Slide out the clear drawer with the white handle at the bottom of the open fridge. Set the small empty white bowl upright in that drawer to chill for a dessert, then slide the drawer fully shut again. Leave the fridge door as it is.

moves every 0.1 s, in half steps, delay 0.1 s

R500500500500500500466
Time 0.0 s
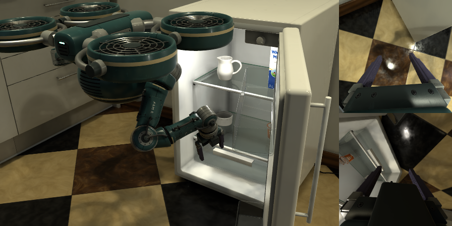C526 R535694561513588546414533461080e476650514 L439683696545589501544478413080e379621652

R504504509501500496500
R512510524506500487500
R520516541508500478500
R524520553510500474500
R525522559511498472500
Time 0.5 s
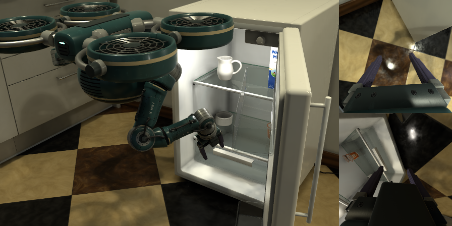C526 R538697567523584549419544462065e473651517 L439683696545589501544479413080e379621652

R525522559513498469500e480504524
R527522558513500469500e486500515
R526520554511500470500e497502509
R524518555511500472500e502506510
R521516551512500474500
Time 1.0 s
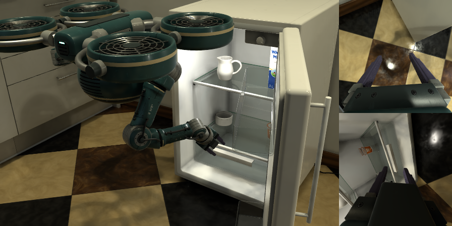C526 R545703582543569558434568467046e469653524 L439683696545589501544479413080e379621652

R515512536509500480500
hold
R500502502
hold
hold
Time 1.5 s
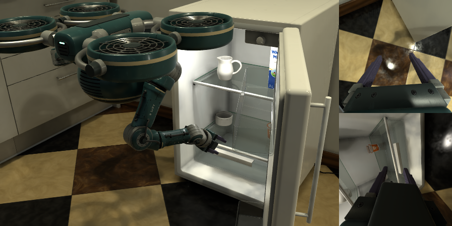C526 R547705588551561561443577471046e470654526 L439683696545589501544479413080e379621652

R500504500 L500504500
R500516500e502516498 L500516500e500516500
R500532500e500534500 L500532500e500534500
R500546498e500544500 L500546500e500546500
R500552498e504544499 L500554500e502548500
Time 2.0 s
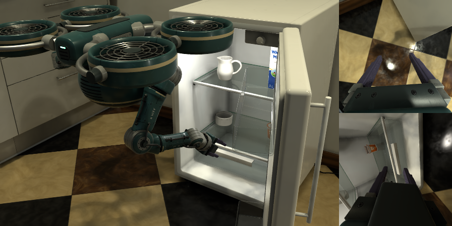C526 R547710588550561561443576471046e470657526 L439688696545589501544478413080e379625652

R500550500e504544499 L500550500e502546500
R502544500e502542500 L500544500e500542500
R500540500e500542500 L500540500e500540500
R500542500e500542500 L500542500e500542500
R500542500e500542500 L500540500e500542500
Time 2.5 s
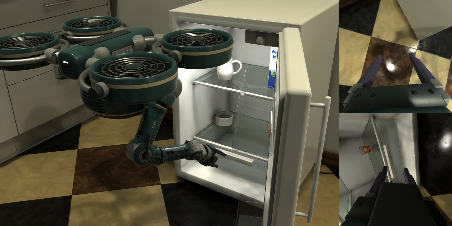C526 R548722588551561561443577471046e471669526 L439700696545589501544479413080e379637652

R500538500e500542500 L500538500e500540500
R500530500e496542501 L500532500e498538500
R500516500e496528503 L500518500e498524500
hold
hold
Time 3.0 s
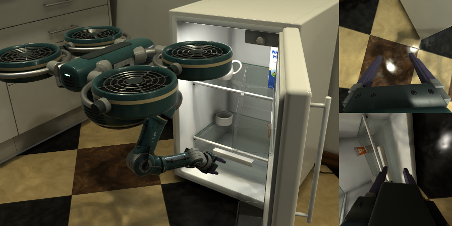C526 R548730588550561561442576471046e470679526 L439708696545589501545478413080e379646652

L500500500
R500502500
R500502500
R504506513503498493500
R514510532507494484500
R523514547512492476500
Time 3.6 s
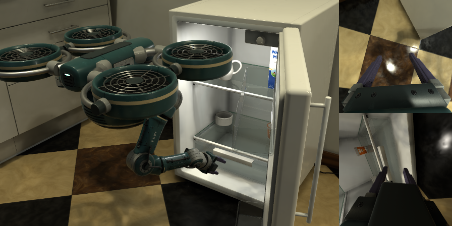C526 R548730589551560562444578471046e471679526 L439708696545589501544478413080e379646652

R526516554513490471500
R527520558515490471500
R527520558515490471500
R526522554513492471500
R528520552513492469500
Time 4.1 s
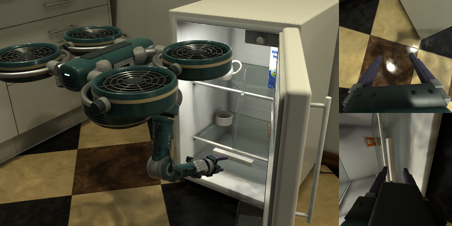C526 R554735604558538573468592478046e491683523 L439708696545589501544479413080e379646652

R528516552513492473500
R526514552511492480500
R525514548506496489500
R526514544501498496500
R529512539
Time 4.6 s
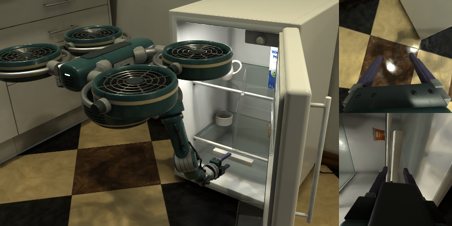C526 R562739617559517579489599487046e510686538 L439708696545589501545479413080e379646652

R527510536
R518508523
R506504511
R500502500
hold
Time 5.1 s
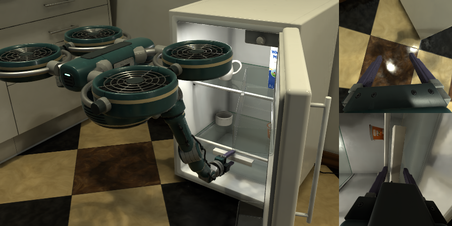C526 R567741625559517579490599486046e514685551 L439708697545589501544479413080e379646652

hold
hold
R502500502500500500460
R500500500500500500460
R500500500500500500460
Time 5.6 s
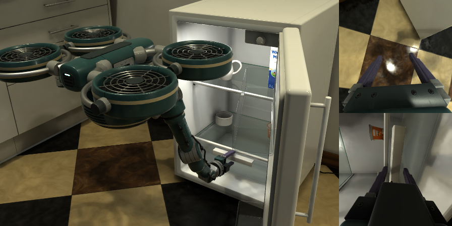C526 R567741625559517579490598486046e514685551 L439708696545589501544479413080e379646652

R500500498500500500460
R500500500500500500465
hold
hold
hold
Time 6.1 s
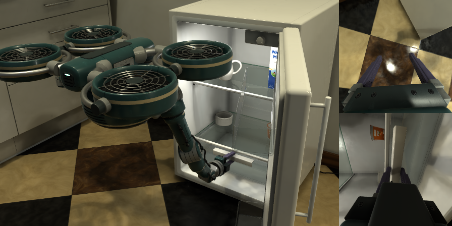C526 R567740625559516579490599487027e514685551 L439708696545589501544479413080e379646652

R495504497
R489504486
R479504471
R466504455
R455504439
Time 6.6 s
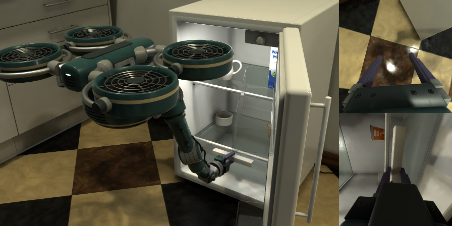C526 R567741624559516579490599487027e513686548 L440708697546589501544479413080e379646652

R444504427
R442504423
R445504429
R447504430
R444504427
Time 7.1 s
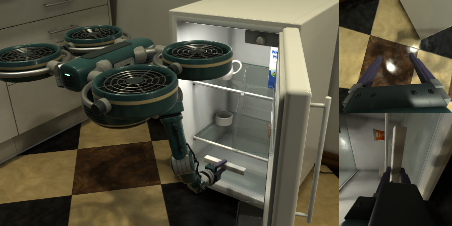C526 R554741608559516579490599487027e506685531 L439708696546589501544478413080e379646652

R444504425
R444504427
R447504432
R458504445
R469504461
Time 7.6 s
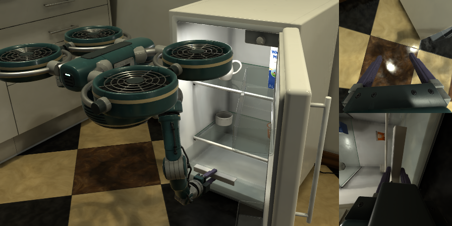C526 R541740590559516579491599487027e499681518 L439708697546589501544478413080e379646652

R482504479
hold
hold
R495504497496500503511
hold
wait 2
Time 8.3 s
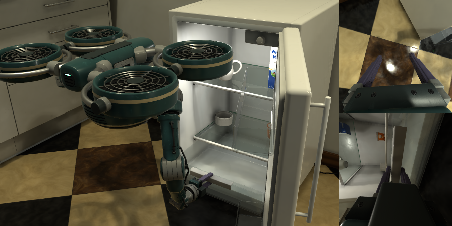C526 R538740585559516579491599487027e498680516 L439708697546589501544479413080e379646652

hold
hold
hold
R494496491
R481492473
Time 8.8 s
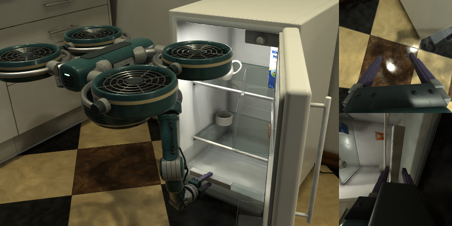C526 R537741584559518579490598486038e497679515 L439708696545589501544479413080e379646652

R476482468497496494500
R480472477492492489500
R491460497487488482500
R503452516482484477500
R510448525481480475500
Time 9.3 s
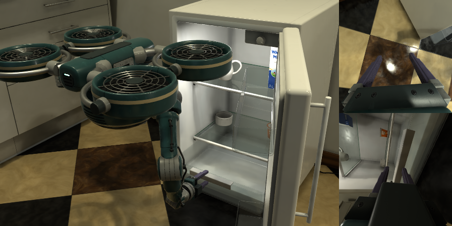C526 R532734580555519581500597478038e496674508 L439708696545589501544478413080e379646652

R511448527481480475500
R509450527481480473500
R509452527481480473500
R510456531481482473500
R512458534481482473500
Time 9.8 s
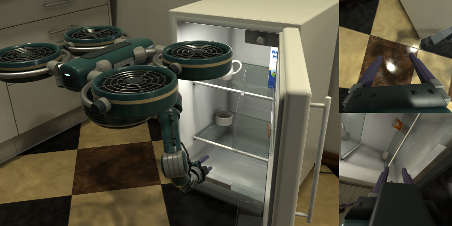C526 R535720587544522587528588463038e500666500 L439708696545589501544478413080e379646652

R513462538479480475500
R513464540479480475500
R514468542481482473500
R514474546481482473500
R515476548479480475500
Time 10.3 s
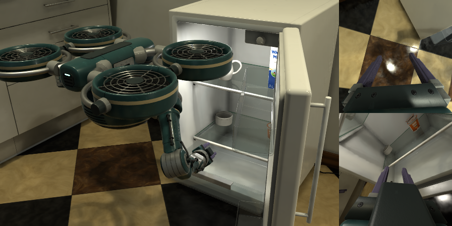C526 R539711598535529589555570455038e500665500 L439708696545589501544478413080e379646652

R515476550479480475500
R515478550481480475500
R517480550481482475500
R517480550479482473500
R515478552479480473500
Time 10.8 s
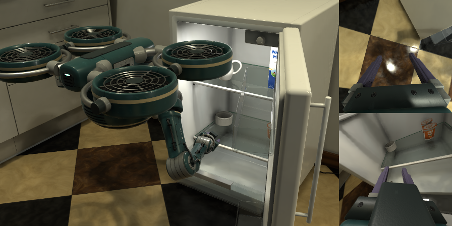C526 R543705611527539588577546456038e505672507 L439708696545589501544479413080e379646652

R515478552479480473500
R517478550479480475500
R517478550479480475500
R517478550479480473500
R517478548481482475500
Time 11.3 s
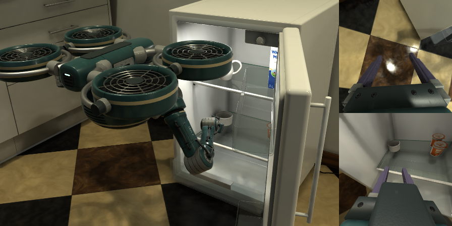C526 R548699625522550584592517466038e520676519 L439708696545589501545479413080e379646652

R516480546482482477500
R512486530487488484500
R504492513495494493500
hold
R498502498500500500500
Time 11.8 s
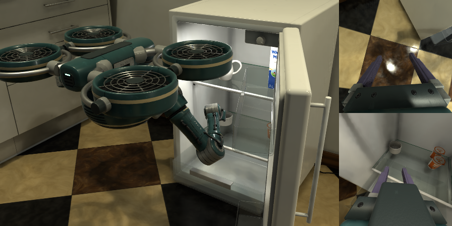C526 R551695633521556580597500475038e531674531 L439708697545589501544479413080e379646652

R500502498
hold
R500496502 L500496502
R500488500e502488500 L500488500e500488500
R500476500e502474500 L500478500e500476500
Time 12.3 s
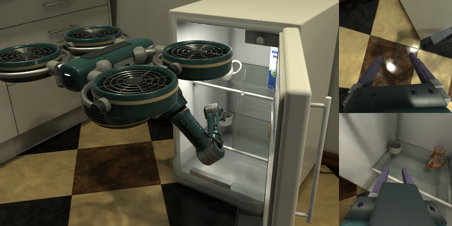C526 R551695633521556580597500475038e531674531 L439707696545589501544478413080e379646652

R500468500e500464500 L500468500e502466500
R500458500e500460500 L500458500e500460500
R500450500e502458502 L500450500e498456500
R500450500e502458502 L500450500e498456500
R500458500e502458502 L500458500e500458500
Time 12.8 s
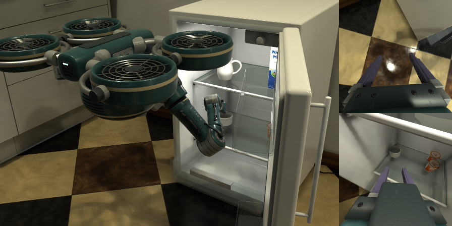C526 R551684633521556580597500475038e531665531 L439696696545589501544479413080e378637652

R500460500e500460500 L500462500e500460500
R500458500e500458502 L500458500e500458500
R500458500e500458502 L500456500e500458500
R500460500e500458500 L500460500e500460500
R500460500e500460500 L500460500e500460500
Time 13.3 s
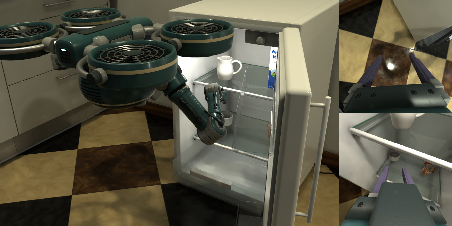C526 R551673633521556580597500475038e531654531 L439685696545589501544479413080e378625652

R500460500e500460500 L500460500e500460500
R500462500e500460500 L500462500e500460500
R500460500e500460500 L500462500e500460500
R500462500e498460500 L500462500e500460500
R500460500e498460500 L500460500e500460500
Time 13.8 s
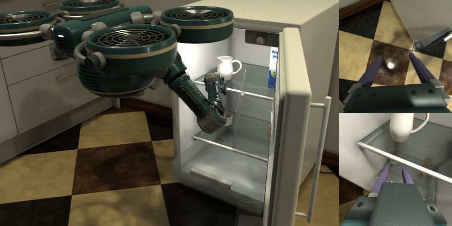C526 R551662633521556580597500475038e532643531 L439674696545589501544479413080e378615652

R500460500e500460500 L500460500e500460500
R500460500e500460500 L500460500e500462500
R500458500e500458500 L500458500e500458500
R500458500e500458500 L500458500e500458500
R500458500e500458500 L500458500e500458500
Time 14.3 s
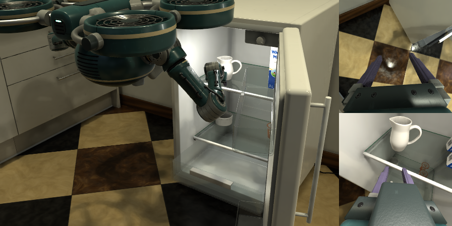C526 R551651633521556580597500475038e531632531 L439664696545589501544479413080e378604652

R500460500e500458500 L500460500e500460500
R500464500e498460500 L500464500e502460500
R500474500e496464499 L500474500e502466500
R500484500e496476499 L500484500e502478500
L500494500
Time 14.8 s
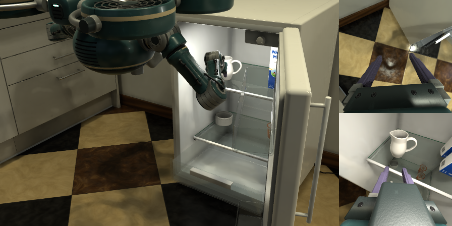C526 R551642633521556580597500475038e531621531 L439654696546589501545478413080e379593652

hold
hold
hold
hold
R501500516498512500540
R500500535496526503540
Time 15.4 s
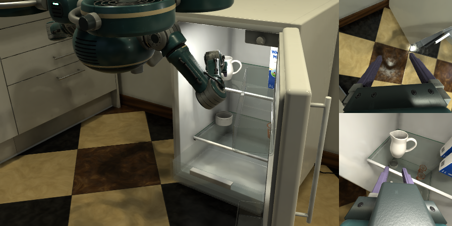C526 R551642633521556580597500475038e531620531 L439654696545589501544478413080e379592652

R498498547494534503540
R500496547494536503540
R501496542496536503536
R501498542496536503500
R499498541494534503500
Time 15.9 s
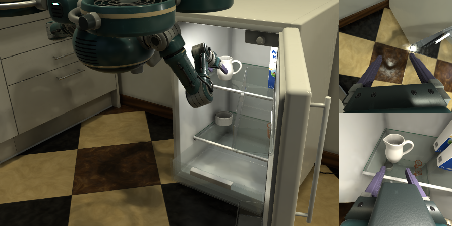C526 R551642644541560569586501449062e522628551 L439654697545589501545479413080e379592652

R500498543494534503500
R505498542496532503500
R511498539496528503500
R520498535498516500500
R526498534
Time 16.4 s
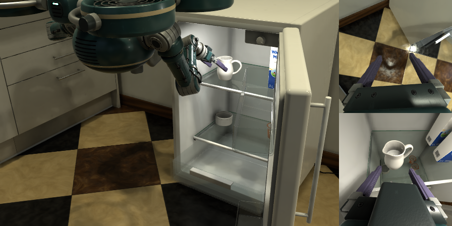C526 R552641655557564551567500425080e514626573 L439654697545589501545479413080e379592652

R532498531500500500500
R534500529
R534500529
R529500525 L500500500
R517498515
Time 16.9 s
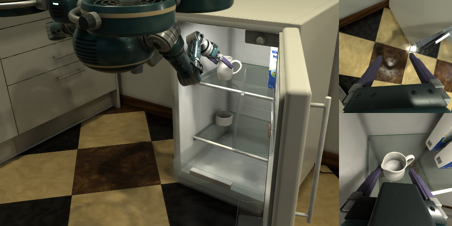C526 R560641663559564550565500424080e516620581 L439654696545589501544479413080e379592652

hold
hold
hold
R500500500500500500460
R500500500500500500460
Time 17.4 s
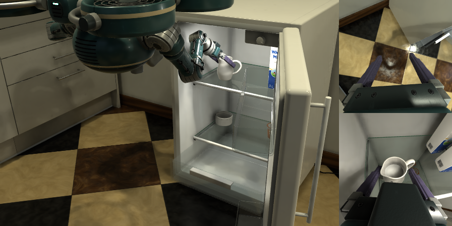C526 R562641665559564550565500424080e517618583 L439654696545589501544479413080e379592652

R500500500500500500460
hold
hold
R500500500500500500460
R502500498500500500460
R502500500500500500490
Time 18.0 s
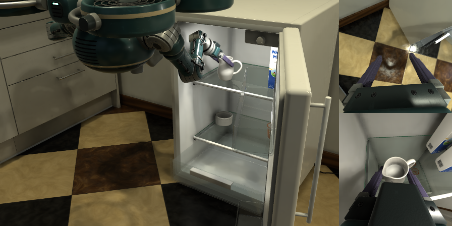C526 R562641665559564550565500424063e517618583 L439654696545589501544479413080e379592652

R502500500500500500490
R499496496502500498490
R497492494504500497500
R495486493505500495500
R497484494
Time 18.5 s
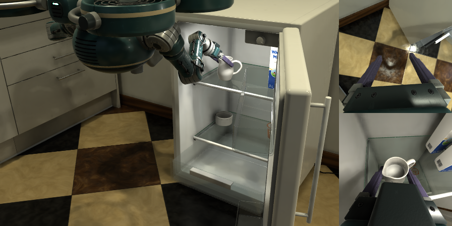C526 R562640664559563551565500424063e517619582 L439654696545589501544478413080e379592652

R500490498503500495500
R500492500502500498500
hold
hold
hold
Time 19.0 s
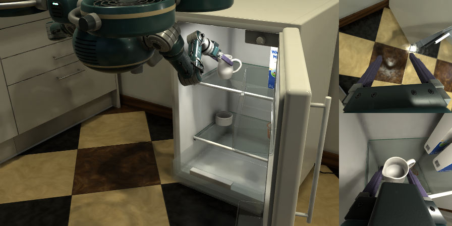C526 R561639663560561552565500424063e516620580 L439654696545589501544479413080e379592652

hold
hold
hold
R503496504
hold
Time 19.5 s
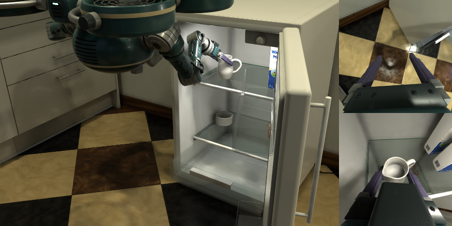C526 R561639663560561552565500424063e516620580 L439654696545589501544479413080e379592652

hold
hold
R491496481502496498500
R479496461502494498500
R471496438502490498500
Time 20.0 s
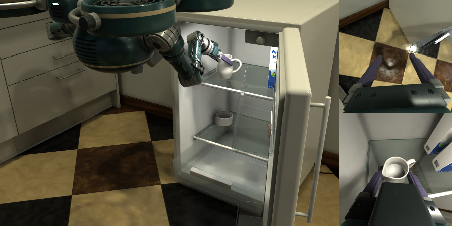C526 R560638661560560553566500425063e516621579 L439654697545589501544479413080e379592652

R466496425502486498500e506536422
R466496415502486498500e508532409
R470498412502486498500
R474500409502486498500
R475502415502486498500
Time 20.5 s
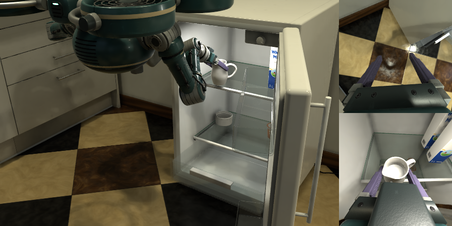C526 R551638640553558561575500434063e517630558 L439654696545589501544478413080e379592652

R479500431502488498500
R485500448500492498500
R493498471500496498500
R499498492
hold
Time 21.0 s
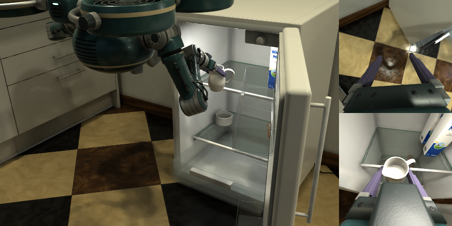C526 R547638626549557566580500440063e517630538 L439654696545589501544478413080e379592652

hold
hold
R500504498 L502506500
R500514500e504512497 L502514500e500514500
R500524500e504526499 L500526500e500526500
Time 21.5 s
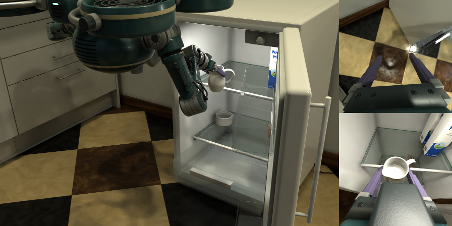C526 R547639626549557565580500440063e517630538 L439655696545589501544479413080e379593652

R502532500e502538502 L500536500e500536500
R502540500e500542498 L500544502e500542500
R500552500e497544494 L500552500e502548500
R500550500e497542494 L500550500e502546500
R500542500e500540498 L500544500e500542500
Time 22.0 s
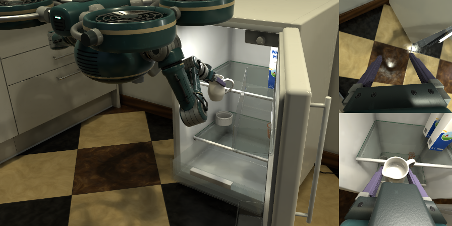C526 R547651626549557565580500440063e517639537 L439666696545589501544478413080e379603652

R502538500e500542500 L502542502e500542500
R502538500e500542500 L502542502e500542500
R502538500e500542500 L502540500e500542500
R500540500e500542500 L500540500e500540500
R500538500e500542502 L500540500e500540500
